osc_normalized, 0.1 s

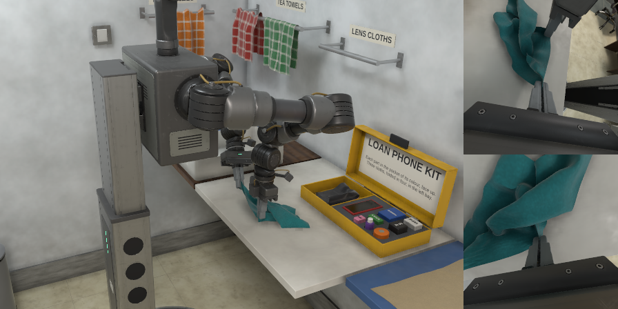R 315 -111 808, -4 1 -100, 1 -100 -1, 2. L 316 55 841, -15 -60 -79, -98 -2 20, 2. Base. Camera -403 -1389 1648, 39 83 -39, 90 -43 1

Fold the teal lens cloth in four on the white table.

[0.016, -0.025, 0.088, -0.005, 0.064, -0.001, 0.91, 0.013, -0.014, 0.054, 0.032, -0.007, -0.003, 0.90, 0.000, 0.000, 0.000]
